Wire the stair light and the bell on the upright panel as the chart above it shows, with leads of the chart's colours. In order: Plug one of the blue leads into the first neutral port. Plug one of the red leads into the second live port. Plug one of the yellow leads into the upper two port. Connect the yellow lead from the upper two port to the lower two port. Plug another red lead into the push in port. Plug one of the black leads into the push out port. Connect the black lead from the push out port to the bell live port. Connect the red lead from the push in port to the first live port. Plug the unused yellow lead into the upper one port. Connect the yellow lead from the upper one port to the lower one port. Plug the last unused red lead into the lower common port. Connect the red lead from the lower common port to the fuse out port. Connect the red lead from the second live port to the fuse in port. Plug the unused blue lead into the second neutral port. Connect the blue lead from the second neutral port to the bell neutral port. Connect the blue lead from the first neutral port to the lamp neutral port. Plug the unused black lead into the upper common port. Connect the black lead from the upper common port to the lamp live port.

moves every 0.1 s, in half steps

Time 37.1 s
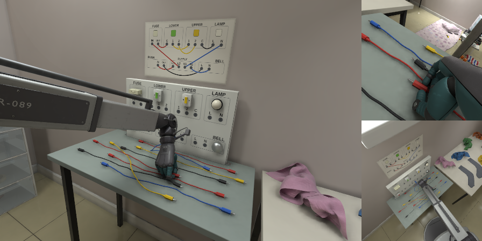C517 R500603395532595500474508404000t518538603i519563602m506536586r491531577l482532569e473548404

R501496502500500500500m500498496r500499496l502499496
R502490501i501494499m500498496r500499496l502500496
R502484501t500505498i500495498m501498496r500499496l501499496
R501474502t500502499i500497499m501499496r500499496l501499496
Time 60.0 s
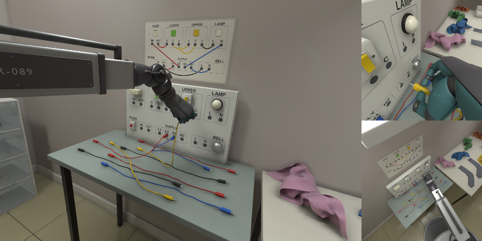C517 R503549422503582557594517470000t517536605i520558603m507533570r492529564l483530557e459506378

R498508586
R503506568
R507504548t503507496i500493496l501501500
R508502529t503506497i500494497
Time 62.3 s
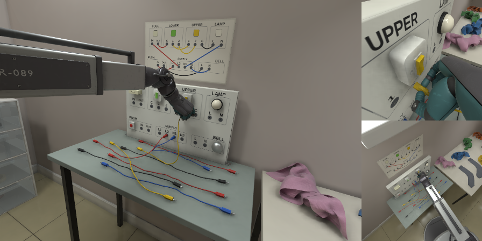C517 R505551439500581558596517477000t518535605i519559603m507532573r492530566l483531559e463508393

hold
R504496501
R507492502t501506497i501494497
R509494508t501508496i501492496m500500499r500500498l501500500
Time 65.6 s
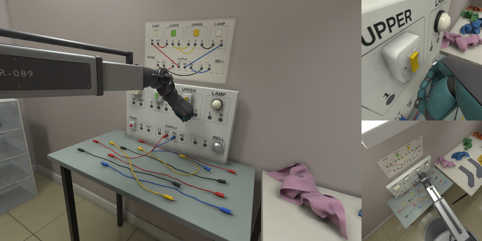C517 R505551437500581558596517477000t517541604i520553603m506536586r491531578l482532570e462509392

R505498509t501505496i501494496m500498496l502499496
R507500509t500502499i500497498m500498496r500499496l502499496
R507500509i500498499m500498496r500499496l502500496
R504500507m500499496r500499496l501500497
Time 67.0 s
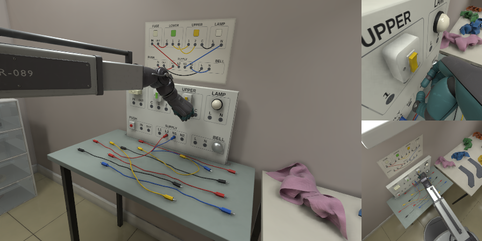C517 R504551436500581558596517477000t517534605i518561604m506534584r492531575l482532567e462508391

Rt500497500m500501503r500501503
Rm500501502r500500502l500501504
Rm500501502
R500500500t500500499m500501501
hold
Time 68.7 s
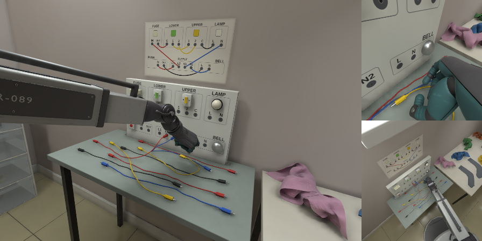C517 R510583420494587549599509496008t517529604i518568605m507536587r492531578l482532571e468534376

R508532498498494499500
R504516499
hold
hold
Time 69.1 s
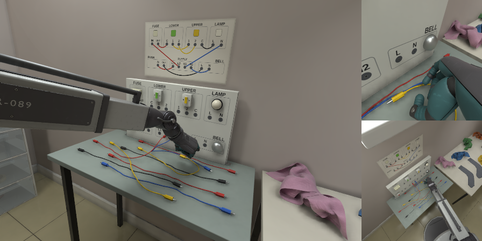C517 R511587420493588548600509499008t517529604i518568605m507536587r492531578l482532571e469537376

hold
R499504511500504500500t500496500i500504500
R496506522501508502500t499494500i499505500
R496508528499512504500
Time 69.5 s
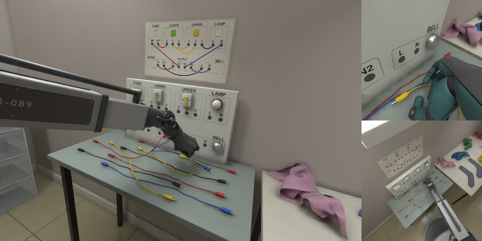C517 R510588423494588548599510495014t517525604i517571605m507536587r492531578l482532571e468538378

R494510529500514506500t500497500
R494510529502518508500
R495510526502520508500
R495512526503522510500
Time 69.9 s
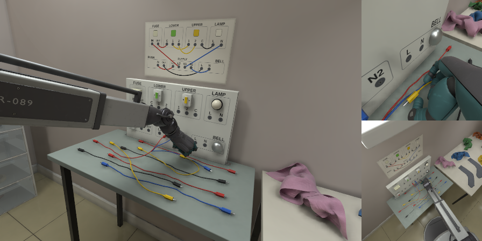C517 R509590429496587550597515481017t517523604i517573605m507536587r492531578l482532571e467539387

R495512526503526510500
R496512524503526510500
R497514520501524510500
R499514517500520508500
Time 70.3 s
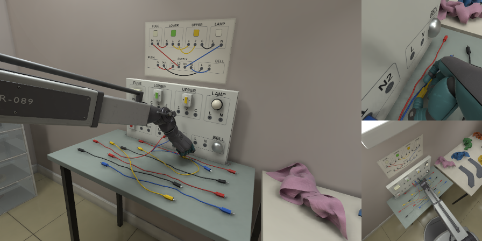C517 R508593434499586552590523463017t517523604i517573605m507536587r492531578l482532571e466540395

R500514515502516508500
R501522512501510504500
R501528512
R503526510
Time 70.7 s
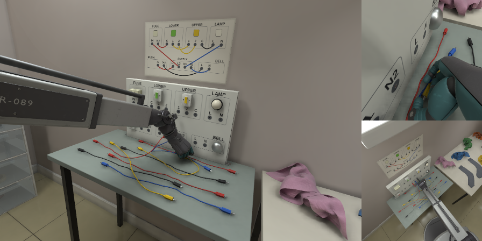C517 R508598437501585552587525458017t517523604i517573605m507536587r492531578l482532571e467544400

R501520504
R499510496
R497504488
R494502485
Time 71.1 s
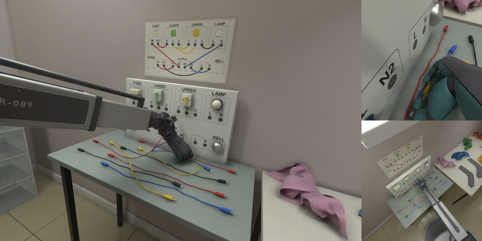C517 R507600436501585552587525458017t517523604i517572605m507536586r492531578l482532571e466546399

R491500482
R490500478
R489500476
R490500480
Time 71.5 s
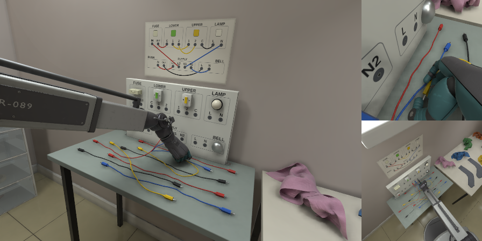C517 R504600431501585552587525458017t517523604i517572605m507536586r492531578l482532571e464546395

R494498485
R501490496
R503478503
R502470501
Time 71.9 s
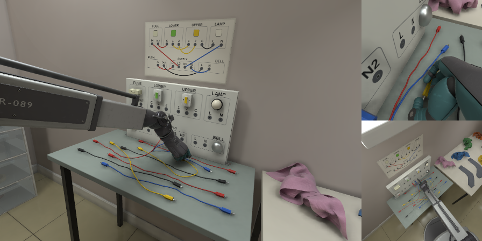C517 R504597430501585552587525458017t517523604i517572605m507536586r492531578l482532571e463544394

R499470496
R498482494
hold
hold
hold
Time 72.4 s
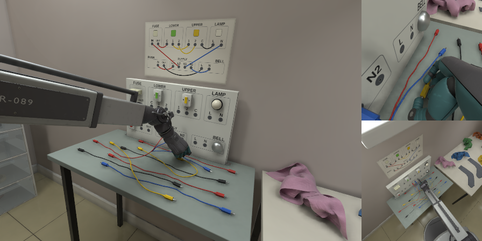C517 R503594430501585552587525458017t517523604i517572605m507536586r492531578l482532571e462540393

R501492498500496500500t500503500i500497500
R502484493500492500500t500505500i500495500
R503482489502484499500
R505486488501478498500i500496500
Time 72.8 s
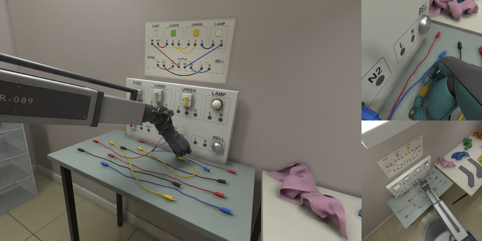C517 R503591428497585552590525464011t517527604i517569605m507536586r492531578l482532571e463538390

R507488488501472496500t500502500
R511490488501468496500t500499500l501500500
R513492488501466498500t500503498i501494497m500499498r500499497l501500498
R514494490501464498500t500501500i500499500m500500501r499500500l501500500
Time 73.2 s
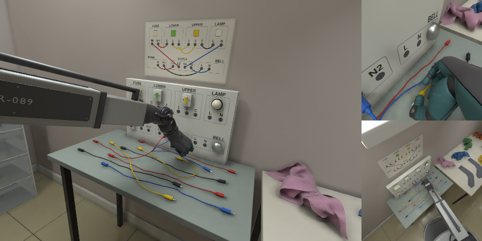C517 R505589426488585551597522486008t517528604i518566605m507536586r492531578l482532570e467537383

R516494489503464495500t501503499i501497499m499500500r500500499
R518496489503464495500t500499501i499503501m500501501r500500501
R516498491501464496500l500500501
R516500491501464496500t500499501
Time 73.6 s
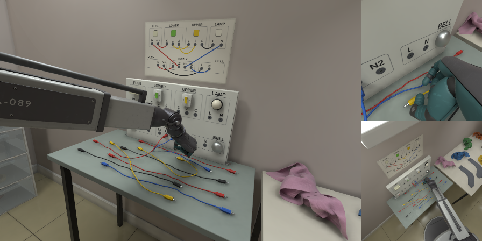C517 R508588424477585547597519513007t517530604i518566604m506536586r491531578l482532570e475537376

R516502491503464495500
R517502493503464495500
R517504493501464496500
R517506493501464496500
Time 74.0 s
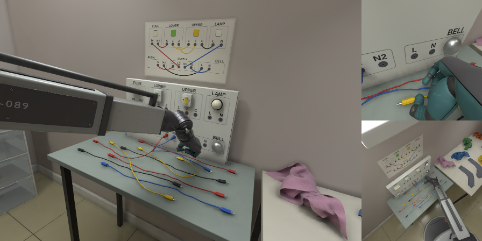C517 R511588422468586541591515539007t518529604i518566605m507536587r491531578l482532570e484538372

R515506494501464498500
R513508494501464498500
R513510496501464496500
R512510497501464496500
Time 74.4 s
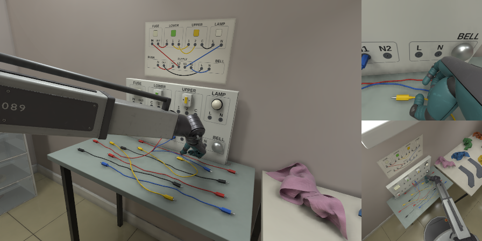C517 R513590420461587532577512563007t518529604i518566605m507536587r491531578l482532570e494540370

R508512498501466496500
R506514500501468496500
R503516503501472498500
R501516504501478498500
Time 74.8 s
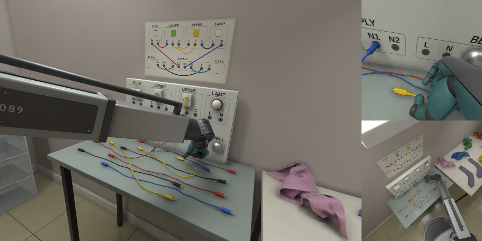C517 R514593420457588522560509579007t518529604i518566605m507536587r491531578l482532570e501543371

R499514502502484499500
R497512503500490500500
R497508503
hold
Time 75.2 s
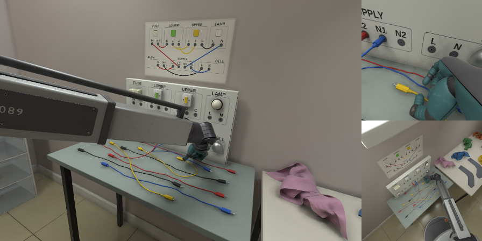C517 R513595421456588519553508584007t518529604i518566605m507536587r491531578l482532570e503545372

hold
hold
R493502506
R485504513
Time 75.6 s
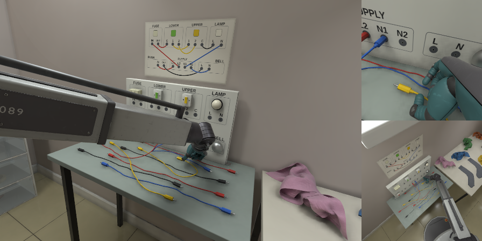C517 R512596421456588519553509584007t518529604i518566605m507536587r491531578l482532570e503545372

R478508517500502500500
R474514518501504498500
R476520517
R483524513
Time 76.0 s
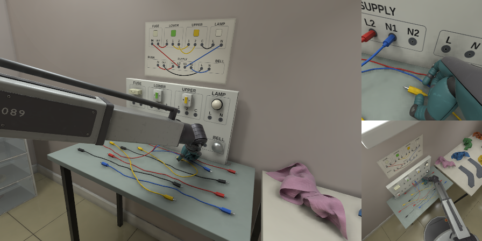C517 R507599425457588520555508583007t518529604i518566605m507536587r491531578l482532570e497548375

R490522509
R495518505
R498514501
R500512500t500502500i500499501
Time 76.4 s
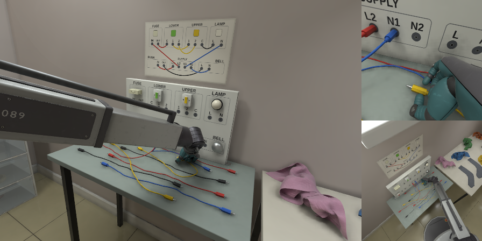C517 R506602426458588521555507583007t518529604i518566604m507536587r492531578l482532570e496551376

R499512498t500505500i500497501
R499512498i500497501
Ri500497501
Rt500502500i500497501
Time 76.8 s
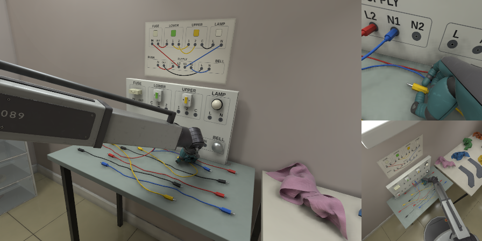C517 R506602426458588521555507583000t518534604i519561603m507536587r491531578l482532570e496552376

R500510500499500502500i500497501
Rt499502500i500497501
Rt500501499i500499500r500500499
R499510498t500505497i501496498m500499497r500500497l501500498
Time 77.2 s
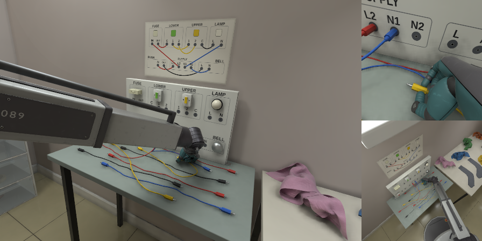C517 R506602426458588520555507583000t518534604i519559603m507536587r491531578l482532570e496551376

Rt500508496i501493497m500498496r500499496l502499496
Rt500508496i501493497m500498496r500499496
Ri501493497m500498496r500499496l502500496
Rt500508497m500498496r500499496l502500496
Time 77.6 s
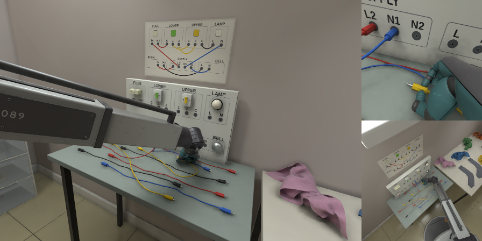C517 R506603426458588520555507583000t518536603i519558603m507534582r492530574l483531565e496552376

Rm500498496r500499496l501499496
Rt500508496i501493497m500499496r500499496l501499496
R500506500m500499496r500499496l500499496
R501502502500500500500m500499496r500499496
